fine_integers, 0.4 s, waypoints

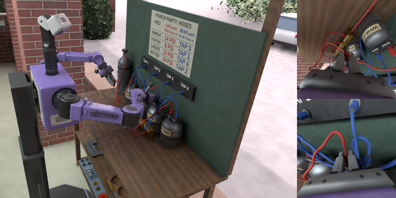R 680 -63 243, 89 31 -34, 34 -94 1, 16. L 496 240 251, 39 -46 -80, 90 36 23, 17. Base. Camera -166 -1292 984, 48 75 -45, 86 -50 8
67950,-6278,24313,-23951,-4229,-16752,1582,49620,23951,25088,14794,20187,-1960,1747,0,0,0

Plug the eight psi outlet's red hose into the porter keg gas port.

68582,-6374,22132,-24242,-4030,-16289,19,49630,23962,24933,14793,20193,-1964,0,11,-1,4
